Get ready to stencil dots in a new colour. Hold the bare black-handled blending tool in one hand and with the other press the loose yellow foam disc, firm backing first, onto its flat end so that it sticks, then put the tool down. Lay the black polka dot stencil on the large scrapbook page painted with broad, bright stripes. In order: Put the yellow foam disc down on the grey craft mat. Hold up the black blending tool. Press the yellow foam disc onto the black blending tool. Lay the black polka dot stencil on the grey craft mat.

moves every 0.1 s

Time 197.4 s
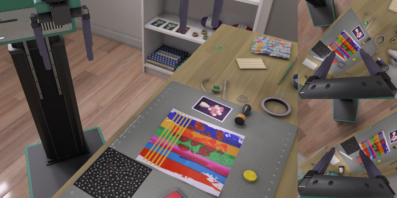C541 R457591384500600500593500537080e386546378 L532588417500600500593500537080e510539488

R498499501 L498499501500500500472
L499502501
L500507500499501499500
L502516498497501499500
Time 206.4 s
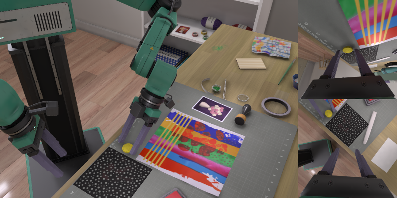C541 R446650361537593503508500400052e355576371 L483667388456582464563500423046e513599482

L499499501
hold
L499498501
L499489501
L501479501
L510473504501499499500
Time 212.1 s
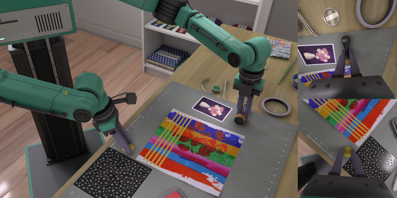C541 R486667389537593503508500400024e396586380 L576668419502600491584493446012e516596471

R499490500 L498488501
R499479500 L497477500
R499469499502502499500 L489470497499501503500
R499465498505504498500 L479469492497502506500
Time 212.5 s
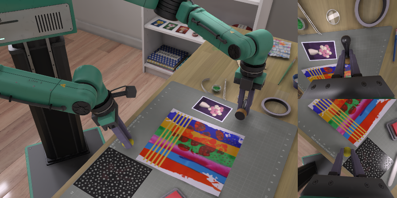C541 R486660389538593503507501400023e395582378 L574660418500600490584494446012e517593474

R500469495508506497500 L466475485495504510500e503489506
R501474492511508496500 L456483479494505514500
R502477491512509495500 L451487477493505515500
R502478490512509495500 L450488476493505515500
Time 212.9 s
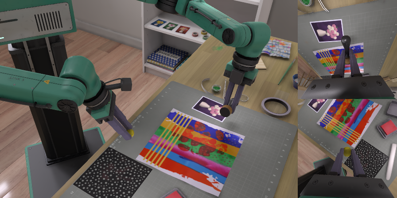C541 R487648385544589512496516401023e390580375 L557652410483597483580504440012e518590477

R502477491513509495500 L450486477493505516500
R502477491513510495500 L450486477492505516500
R502477491512510495500 L451486477492505516500
R502476491512509495500 L450486477493505516500
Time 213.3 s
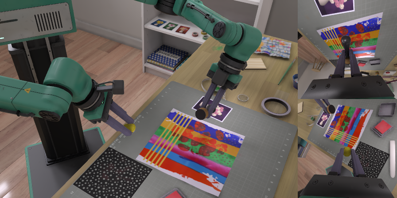C541 R488638381553582521484534407023e385582374 L537647400460588475574515434012e517592476

R502476490513509495500 L450486477493505515500
R502476490513510495500 L451486477493505515500
R502476491512510495500 L452486478493505515500
R503476491512509495500 L453485478493505515500
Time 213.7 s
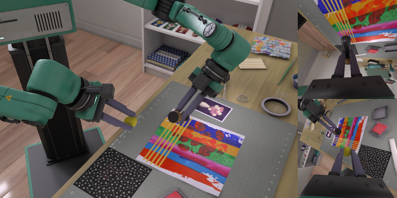C541 R489628377562574528475552419023e381583373 L516641390440575471564523427012e516597473

R503478491512509496500 L459486481493504513500
R503481493511509496500 L466489485494503511500
R504490498508507497500 L476492490496502508500
R505500504505504498500 L485495494498502505500
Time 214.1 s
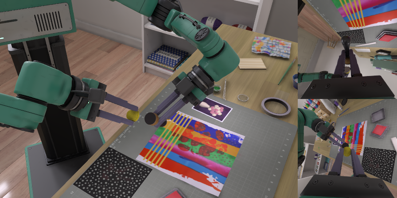C541 R491621373569565531468566432023e380584373 L501637383427561469556527422012e513601470

R505505507 L493497498
R504506507
R501504504 L499499501
R499501502
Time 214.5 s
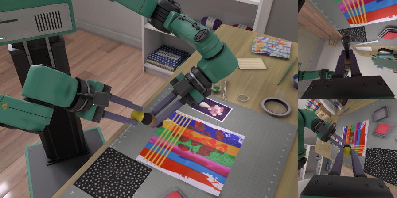C541 R494623376570564531468567433023e381586374 L500636383426560470554528421012e513602469

hold
hold
hold
hold
hold
L499499501
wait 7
R502501501500500499500
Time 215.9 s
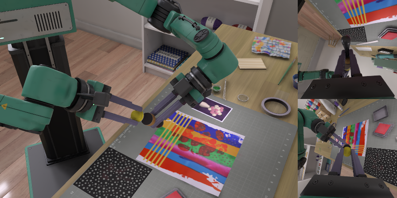C541 R493623376570564531468567433023e381586374 L500637383426560470555528421012e513602469

R505504502
R509507504
R510508505
R508508506
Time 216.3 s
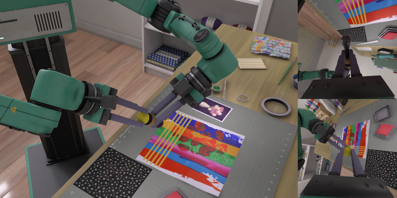C541 R497626377570564531469568433023e385587375 L500637383426560470555528421012e513602469

R505506506
R502505505
R501505505
R501505506500500500500
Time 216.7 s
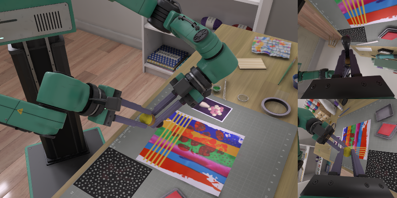C541 R499628378571563531469568433024e386588376 L500637383426560470555528421012e513602469

hold
R500503504
R499500503 L499498500
R498498501
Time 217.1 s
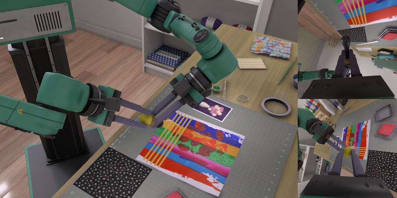C541 R499628378571563531469568433024e386588376 L500637383426560470555528421012e513602469

R498497500
R498497500
hold
hold
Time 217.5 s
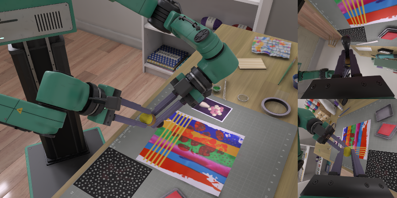C541 R499627378571563531469568433023e386588376 L500637383426560470555528421012e513602469

hold
L499499501
hold
hold
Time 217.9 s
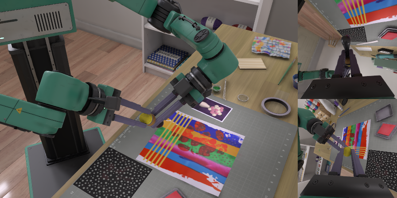C541 R499627378571563531469568433023e385588376 L500637383426560470554528421012e513602469

R498499500
hold
R498499501
hold
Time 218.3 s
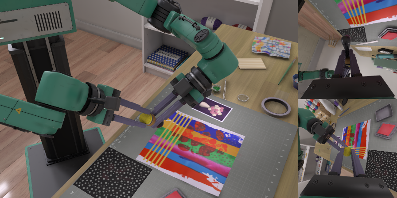C541 R498627378571563531469568433023e385588376 L500637383426560470554528421012e513602469

hold
hold
hold
hold
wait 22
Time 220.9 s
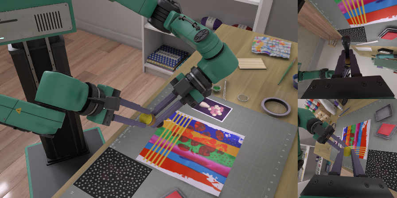C541 R498627378571563531469568433023e385588376 L500637383426560470554528421012e513602469

hold
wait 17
R499500501
R499501502
R500502503
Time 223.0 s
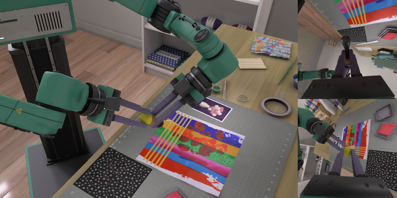C541 R499628378571563531469568433023e385588376 L500637383426560470555528421012e513602469

R501504504
R502505506
R503507507
R503507508
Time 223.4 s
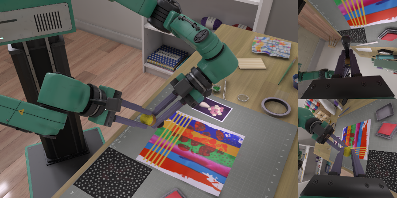C541 R499629378571563531469568433023e386589376 L501637383426561470555528421012e513602469

R502505507
hold
R500504505 L495495497
hold
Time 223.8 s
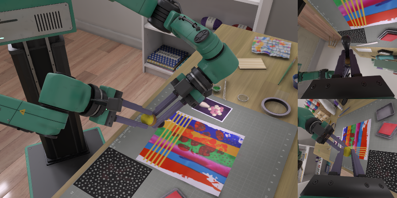C541 R499629379571563531469568433023e386589376 L501638384426561471555528421012e513602469

hold
R500503505
R499501503
R498498501
R497496499
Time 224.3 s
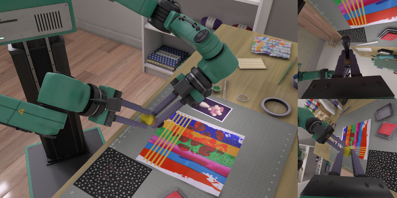C541 R499628378571563531469568433023e386589376 L500637383426560470555528421012e513602469

R497496499
R497496499
hold
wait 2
R498499500500500500521
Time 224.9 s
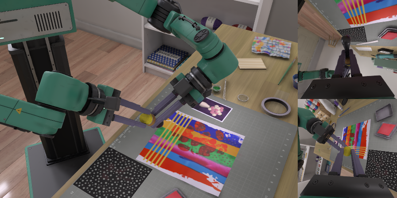C541 R498627378571563531469568433023e385588376 L500637383426560470554528421012e513602469

hold
hold
hold
R496494497
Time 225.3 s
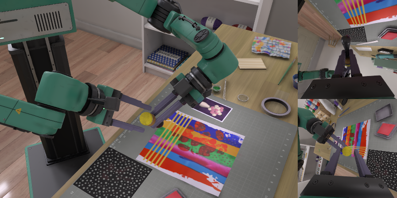C541 R498627378571564531469568433044e385588376 L500637383426560470555528421012e513602469

R491486491
R487489487503502500512 L501500502500500499500
R484503488507504501500 L506501504501499497500
R483519491511507502500 L515504509502498495500
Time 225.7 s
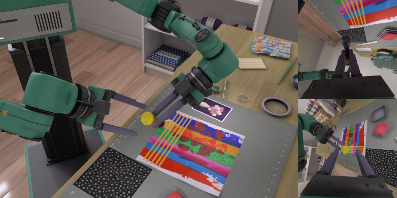C541 R494625373571562532466571438056e381588374 L502637383427561470555527421012e513602469

R484531493513508503500 L526508514504497491500
R485537495514509503500 L537511519506496488500e507486508
R485538496514509503500 L545513523507495486500
R485535496514509503500 L548513525507495484500
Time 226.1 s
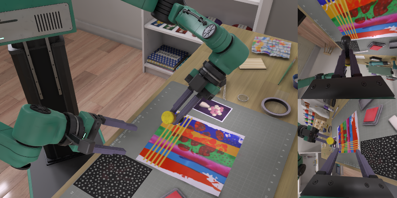C541 R487640370573559535456580458056e377597377 L517642391440574471564523427012e516596473

R487530497512508503500 L548514526507495483500
R490523498509506502500 L549514525507495484500
R493515498505504501500 L550514525508494484500
R496508499503502501500 L550513526508494483500
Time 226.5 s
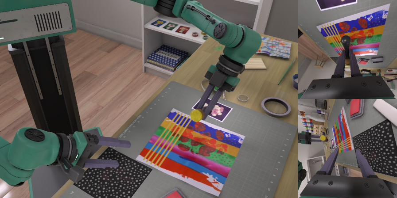C541 R483651369575556537451583474056e375603380 L539648401461589476574515434012e517592476

L550513526507495483500
L550513526507495484500
L549512525507494483500
L547513524507494484500
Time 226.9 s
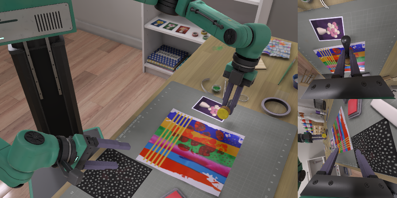C541 R483652368574556537450583476056e376603380 L561654412485597483581503442012e518591476

L544515523507495485500
L532520517505497488500
L516526508
L504524502501499497500
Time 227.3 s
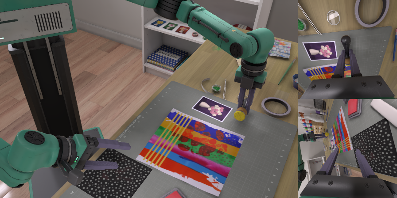C541 R483652368574556537450583476056e376603380 L576663419501599490584494445012e517594472

L499516500
L498507500500500499520
L498502500
hold
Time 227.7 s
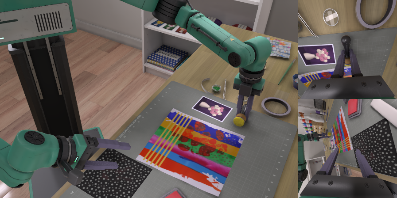C541 R483652368574556537450583476056e376603380 L576668419502600490584493446029e516595471

hold
hold
hold
hold
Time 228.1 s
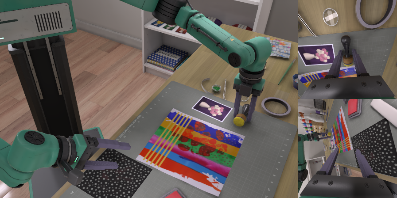C541 R483652368574556537450583476056e376603380 L576668419502600490584493446032e516596471

hold
L498498501
hold
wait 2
R499507501 L498495501
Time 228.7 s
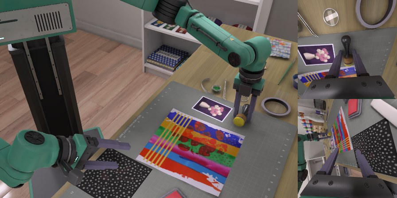C541 R483652368574556537450583476056e376603380 L576668419502600490584493446032e516595471

R500515501 L498489501
R500519501 L498481502
R499518501 L498473503
R495512503 L498465503
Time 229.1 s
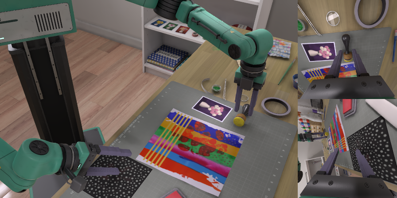C541 R484658369574556537450583476056e379606383 L576662419502600490584493446032e517592474

R490506506 L498460503
R484502509 L497458503
R480502512 L497460503
R479502513 L498470502500500501500
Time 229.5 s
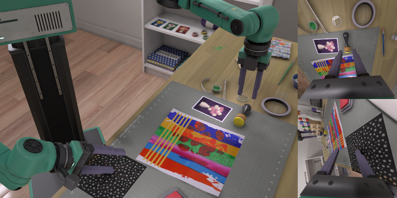C541 R478660372575555536450583476055e371608382 L575644421502599490584493446032e519586478

R479502513 L499481501
R481502512 L498492501
R483502510
R487502508
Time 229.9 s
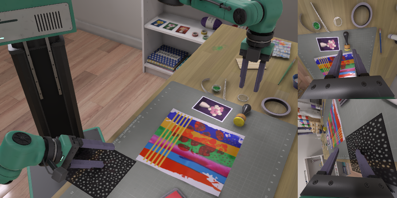C541 R471660376575555536450583476055e362608382 L575639421502600490584493446032e519584478

R491501506
R495498503 L499499500
R495494501
R489491498500502499500
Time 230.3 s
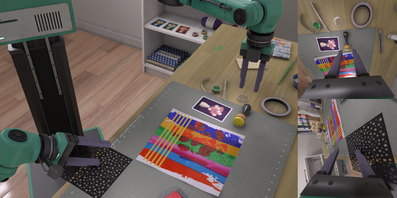C541 R469660378575556537450583476056e359607382 L575639421501600490584494446032e519585477

R479491495501505497500
R469494492502507495500
R464497489502508495500
R462498489502508495500
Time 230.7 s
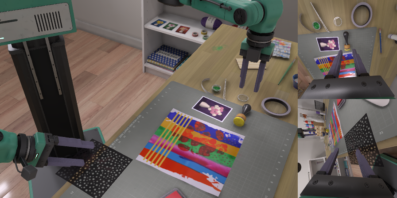C541 R457657374581551530452586482056e346607386 L575639421501600490584493446032e519585477

R462498489502509494500
R463498489502509494500
R463499489502509494500
R465501490502508494500
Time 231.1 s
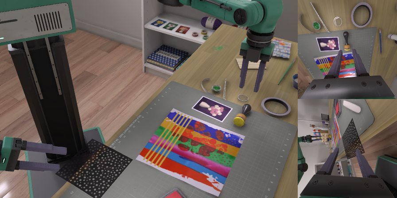C541 R441657369588543520458590490056e331606395 L575639421501600490584494446032e519585477

R469505491501507495500
R482515495
R493524498
R499524500e510510501
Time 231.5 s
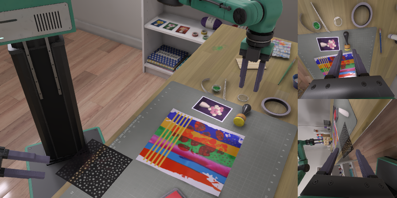C541 R433661367591539515461592494056e328608400 L575639421502600490584493446032e519585477

R500517501e508507500
R500508501500501500500e504504500
hold
hold
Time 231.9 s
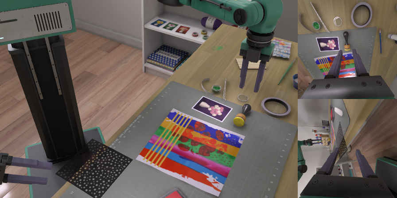C541 R433667367591539514461592494056e330610400 L575639421502600490584493446032e519585477

hold
R501500500
R503500501
R508500502
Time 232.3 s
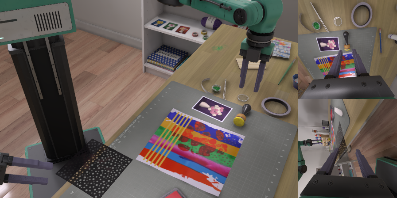C541 R434668367591539514461592494056e330610400 L575639421502600490584493446032e519585477

R512499503
R516500503
R518500503
R517500503
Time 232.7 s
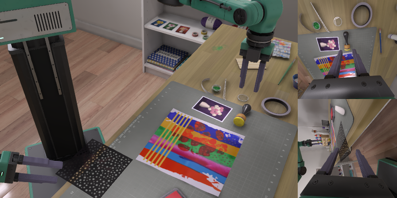C541 R441668368591539514461592494056e334612399 L575639421502600490584493446032e519585477

R514500502
R509500502
R505499502
hold
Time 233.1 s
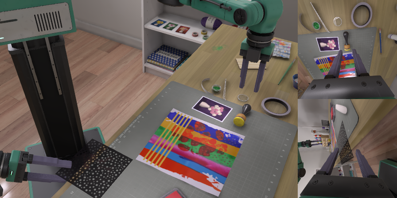C541 R446668368591539514461592494056e337614398 L575639421502600490584493446032e519585477

hold
R499499500500500500460
R499500500500500500460
R499500500500500500460
R499499501500500499460
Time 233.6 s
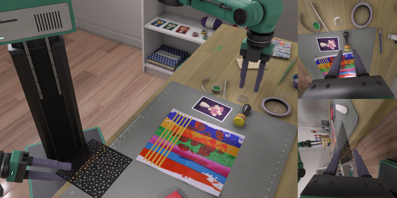C541 R446668368591539514461592494024e337614398 L575639421502600490584493446032e519585477

R499499501500500499476
R499499501500500500500
R499499500
hold
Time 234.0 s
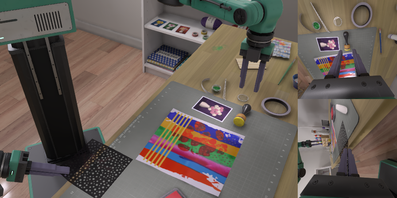C541 R446668368591539514461592494002e337614398 L575639421502600490584493446032e519585477

hold
hold
R499494501500500499500
R499487501500500498500
R498476500500500497500
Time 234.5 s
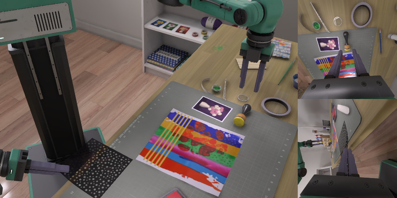C541 R446666368591538514462592494002e336613398 L575639421502600490584493446032e519585477

R498465500501500496500
R499455501501500494500
R499449501501499493500
R501449501501499493500
